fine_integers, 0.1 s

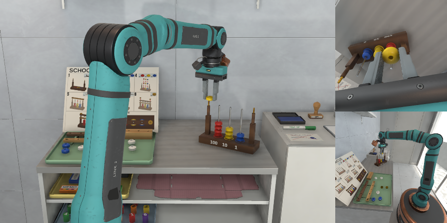R 701 -184 210, 0 1 -100, 28 96 1, 29. Camera -659 -412 599, 91 27 -31, 28 -96 0
70102,-18383,21029,-4446,-31081,-120,2861

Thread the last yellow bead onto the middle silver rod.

73241,-24110,21658,-4178,-31156,-21,0
